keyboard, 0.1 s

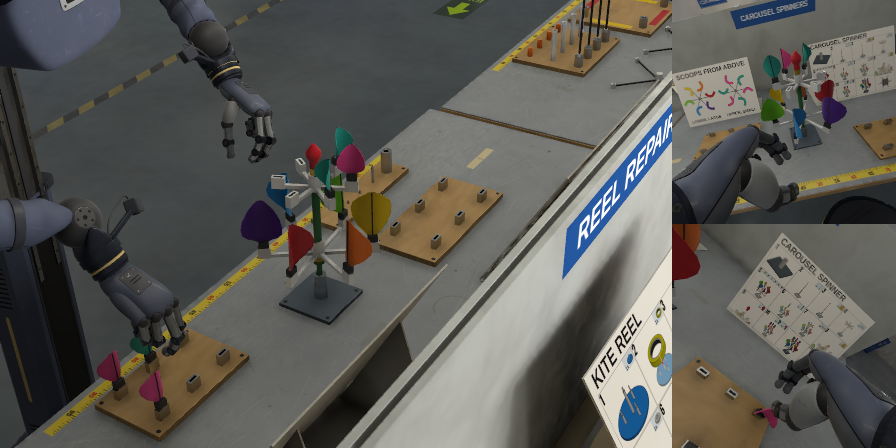R -309 988 1197, 1 100 1, 87 0 -49, 16, tips 15 31 124, 24 62 126, 6 63 126, -10 40 66, -22 39 59. L -215 930 1660, -17 91 -39, -92 0 40, 33, tips 15 -23 125, 23 -70 125, 6 -71 125, -10 -41 66, -22 -39 60. Base. Camera 1139, -3 55 83, 100 5 0

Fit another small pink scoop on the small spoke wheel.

R> a4 f8 s3 e1
